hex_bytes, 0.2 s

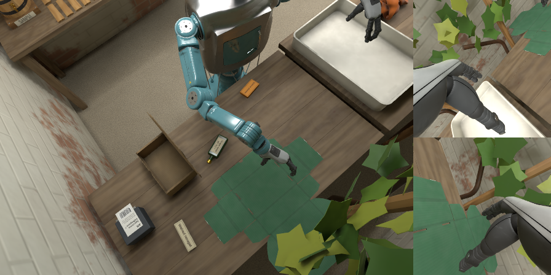R 171 984 241, 6 95 -29, 93 -16 -34, 96, tips 15 -12 123, 21 106 124, 4 106 125. L 492 790 725, 0 100 0, -44 0 90, 96, tips 15 12 123, 21 -106 124, 4 -106 125. Base. Camera 1927, -11 93 36, 99 11 0

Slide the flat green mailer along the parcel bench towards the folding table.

86F68F944932999898000800800800800800800800800800800800800800800800000800800800800800800800800800800800800
